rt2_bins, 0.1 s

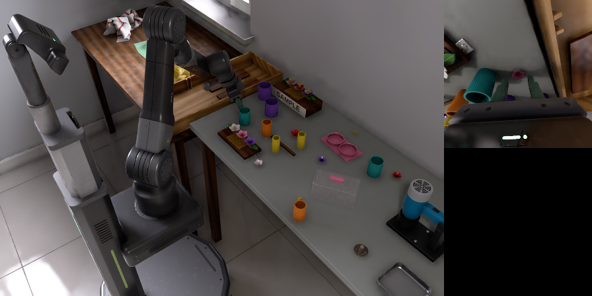R 546 176 33, 30 -14 -94, 40 92 -1, 41. Base. Camera -240 -916 1068, 39 62 -69, 82 -57 -5

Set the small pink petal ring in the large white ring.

0 128 128 125 128 128 128 159 128 128 128
